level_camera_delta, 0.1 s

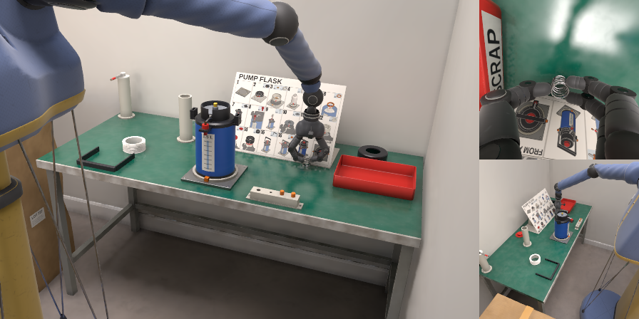R 288 804 1693, 0 100 0, -99 0 17, 23, tips 0 -24 158, 15 21 160, -15 22 160. Base. Camera 846, 1 43 90, 100 -2 0

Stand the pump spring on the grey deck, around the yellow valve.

R477464496500500500485t500502499i500498500m500497499
